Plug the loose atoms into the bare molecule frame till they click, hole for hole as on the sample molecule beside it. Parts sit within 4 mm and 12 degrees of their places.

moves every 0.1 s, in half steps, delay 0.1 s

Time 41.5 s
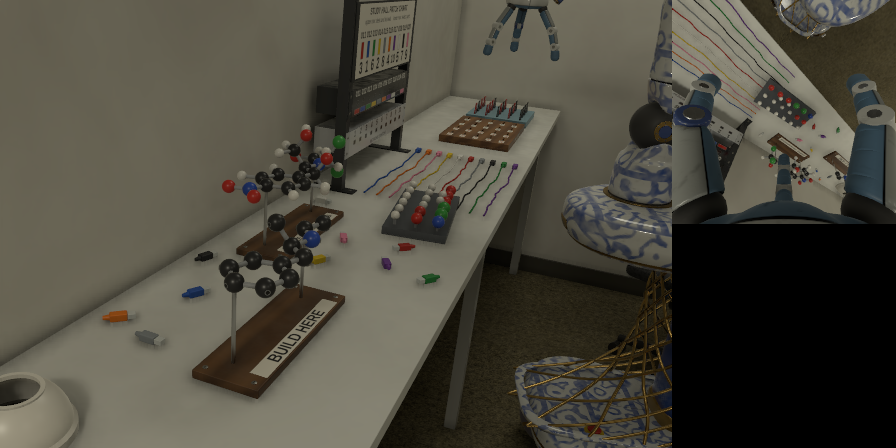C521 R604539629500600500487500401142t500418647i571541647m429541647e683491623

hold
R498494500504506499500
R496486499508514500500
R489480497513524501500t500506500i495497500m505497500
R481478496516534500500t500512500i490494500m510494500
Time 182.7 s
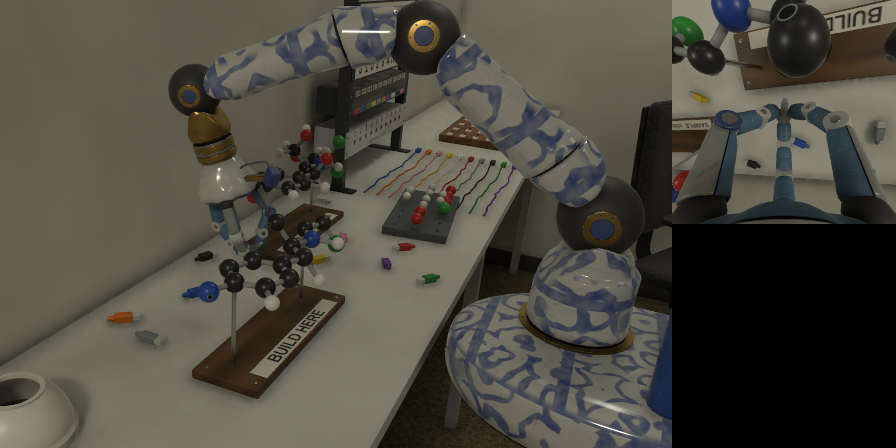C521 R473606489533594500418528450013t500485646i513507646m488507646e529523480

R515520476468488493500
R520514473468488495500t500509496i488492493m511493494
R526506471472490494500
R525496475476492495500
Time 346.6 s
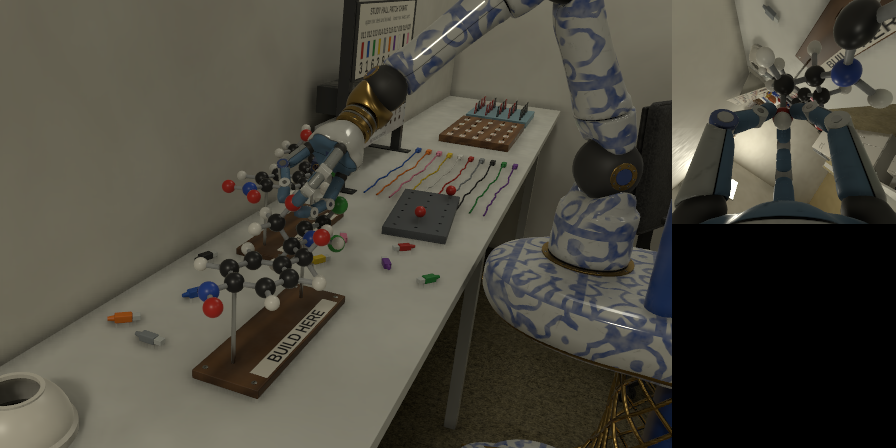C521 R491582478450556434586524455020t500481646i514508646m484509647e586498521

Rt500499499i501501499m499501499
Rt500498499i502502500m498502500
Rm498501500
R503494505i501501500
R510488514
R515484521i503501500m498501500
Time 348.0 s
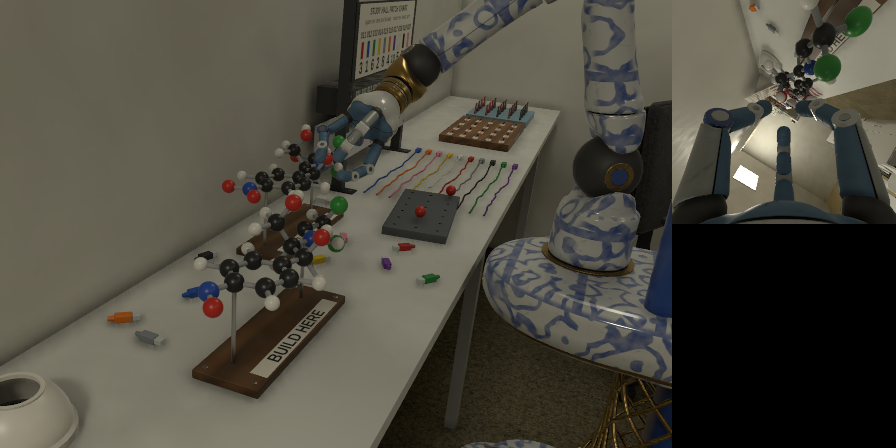C521 R506572503445551434581514443032t500476647i520512646m479512646e603492528

R559504591485518489500
R561508590485520489500
R563512590485520489500
R562516588487520489500
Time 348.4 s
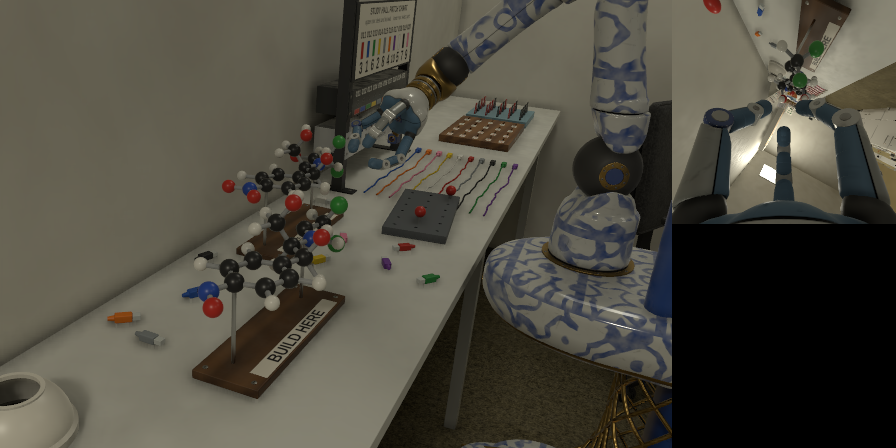C521 R519573522440548436573501432032t500476647i521512646m479512646e610491531

R564518587487522489500
R564520587487524487500
R564522585487526487500
R564526585489526488500
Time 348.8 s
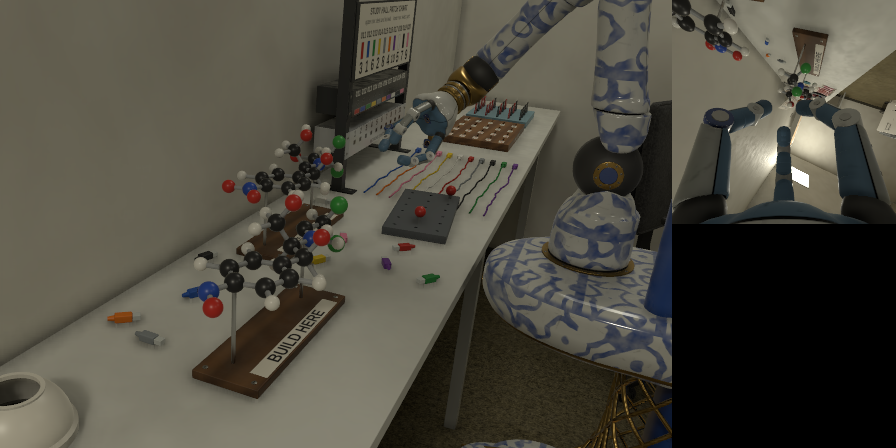C521 R533576541433546442560488421032t500476647i521512646m479512646e613491533

R565528583489526488500
R565530583489528488500
R565532583489530490500e469508532
R565534581489530490500
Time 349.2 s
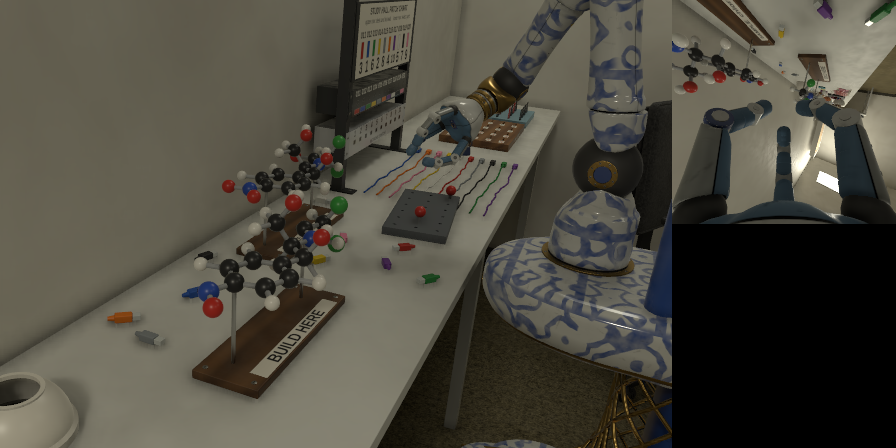C521 R547582560425546453541476412032t500476647i521512646m479512646e610492538

R563536582491532490500
R563538582491532490500
R561540582492532492500
R559542582492534492500
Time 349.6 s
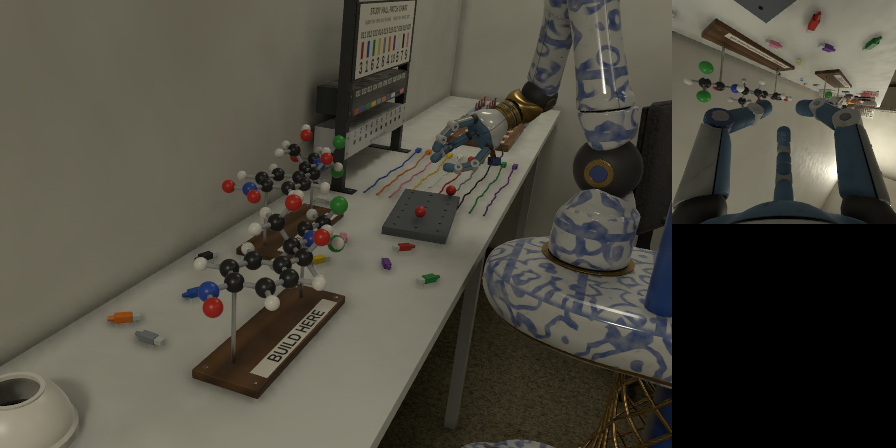C521 R561589578419548468517466407032t500476647i521512646m479512646e603496548

R558542581492536494500
R556544577495538495500
R552544578495538495500
R549546575495536495500
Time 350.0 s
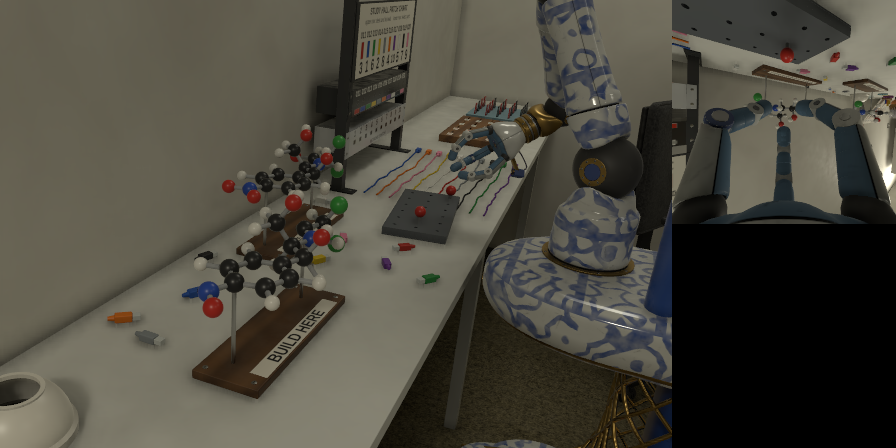C521 R573598596414550487491461409032t500476647i521512646m479512646e598503563

R545546576495538497500
R538548573498538499500e495542557
R531548571500538500500e494542551
R522546565500536500500
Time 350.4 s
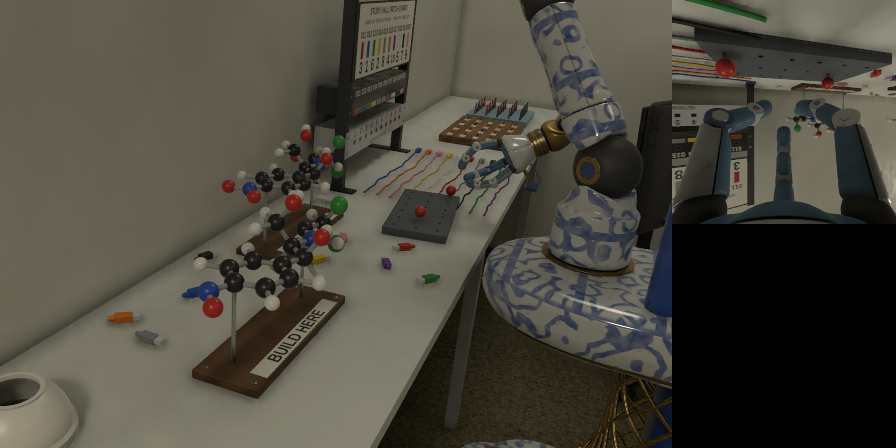C521 R583608613415551509466457416032t500476647i521512646m479512646e597512577

R513540554500532502500
R502534541500526502500
R491528529502520500500
R490516517502512500500
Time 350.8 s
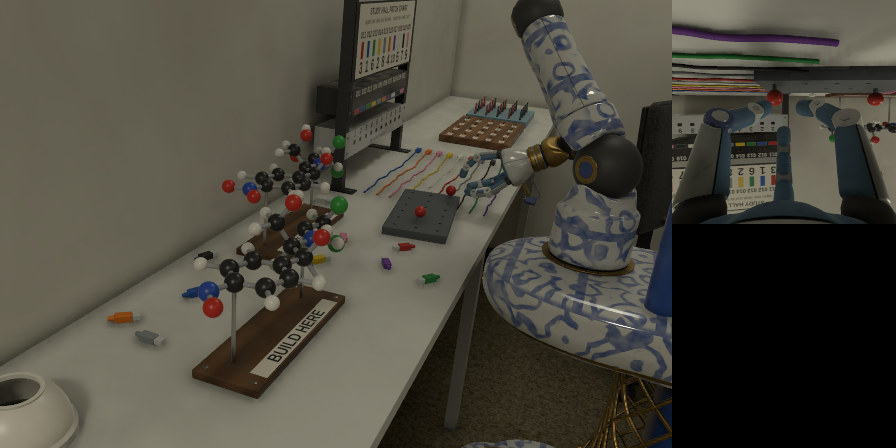C521 R586617625418550528448456427032t500476647i521512646m479512646e597519585

hold
R500500500500502500500
hold
hold
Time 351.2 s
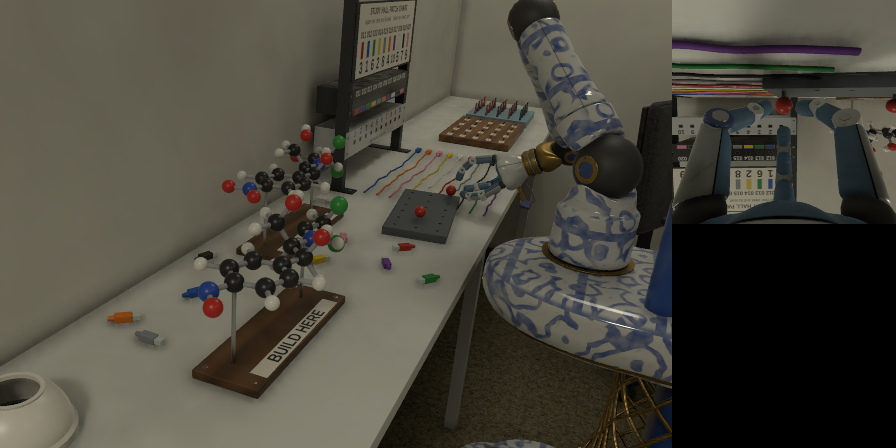C521 R585619628420550533444457429032t500476647i521512646m479512646e596520585

hold
R493504504
R483508508
R478510510
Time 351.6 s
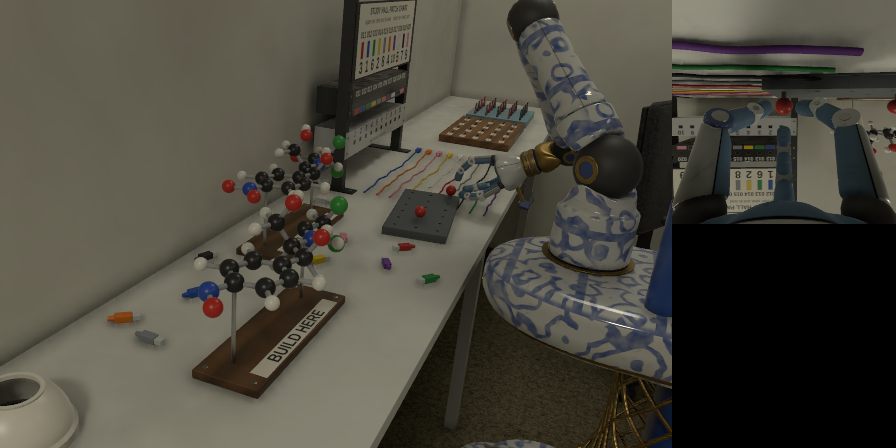C521 R584620628420550533444457429032t500476647i521512646m479512646e595521585

R480512509
R483512506
R487508505
R491504504
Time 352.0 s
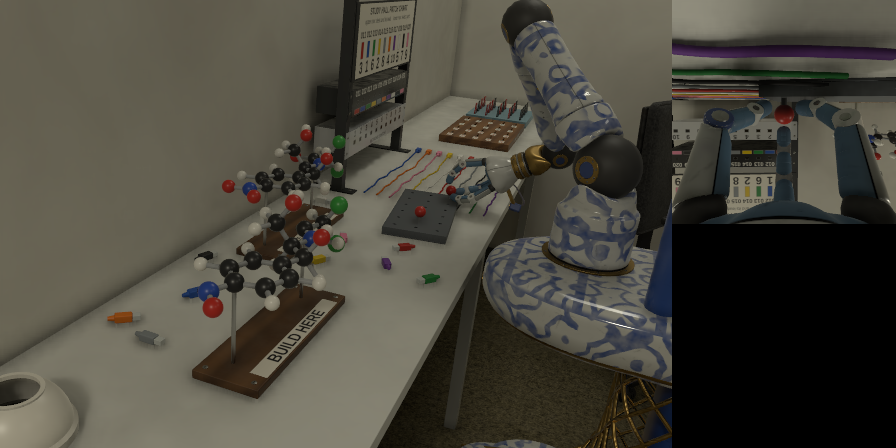C521 R580622630420550532444456429032t500476647i521512646m479512646e593522586

R495502503
hold
hold
Rt500503500i498499500m502499500
Rt500505500i496498500m504498500
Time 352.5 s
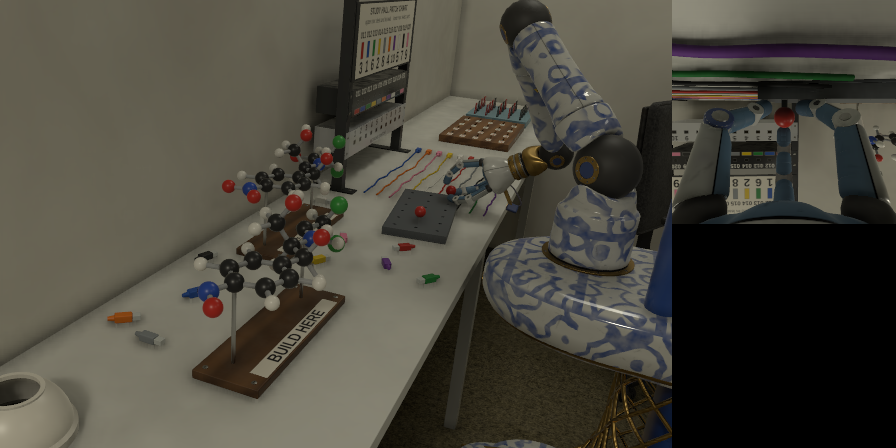C521 R579623631420550533444457429032t500476647i521512646m479512646e592523586

Rt500505500
Rt500505500i496498500m504498500
Rt500505500i496498500m504498500
Rt500505500i496498500m504498500
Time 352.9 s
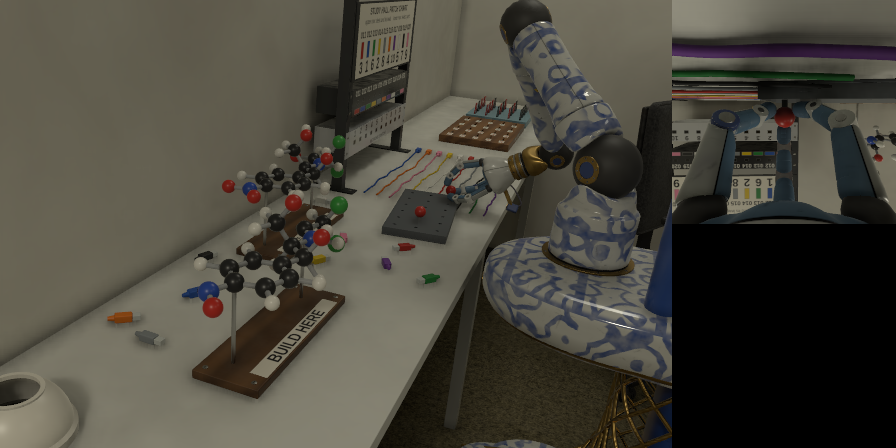C521 R579623631420550533444457429023t500482647i517510646m483510646e592523586

Rt500503498i497498498m503498498
Rt500507496i491494495m509494495
Rt500512493i485491491m515491491
Rt500513493i484491491m515491491
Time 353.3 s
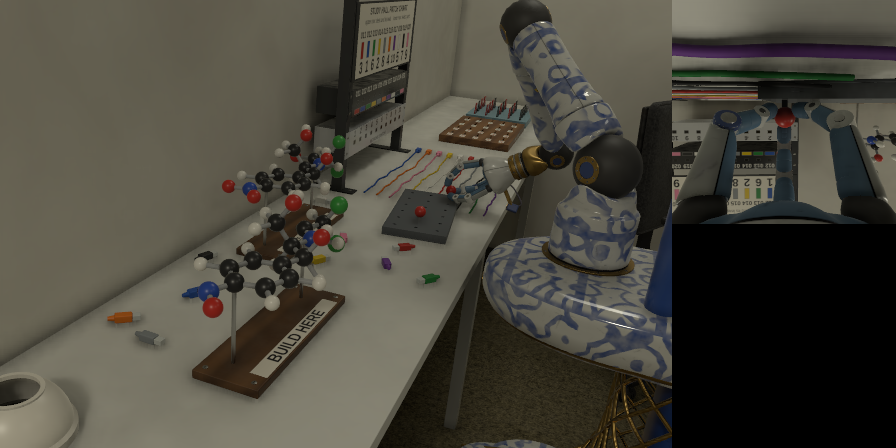C521 R579623631420550533444457429020t500483646i516509646m485509646e592523586

hold
Rt500512494
hold
Rm514491493
hold
R500498500
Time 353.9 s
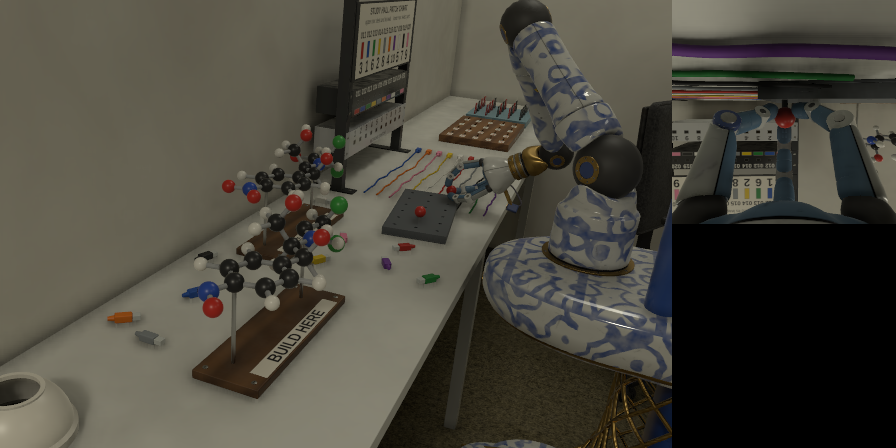C521 R579623631420550533444457429018t500484646i516509646m485509645e592523586

R500490500
R500480500e497486486
R500472498503496497500e495480481
R498470499508490492500
